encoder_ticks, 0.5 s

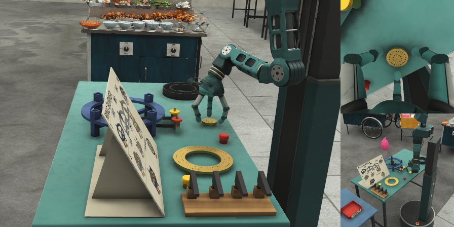R joints 72 -24 121 39 -90 101, 197 -138 30, -1 1 -100, -99 -16 0, 75, tips 0 -46 152, 40 23 152, -39 23 152. Torso joints 776. Base. Camera 848 1333 614, -30 -89 -34, -95 30 5
2868,1778,3422,2495,1023,3203,75,0,-46,152,40,23,152,-39,23,152,776,0,0,2048

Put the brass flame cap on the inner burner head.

2867,1778,3388,2496,1049,3182,49,0,-31,152,26,15,151,-26,15,151,776,0,0,2048
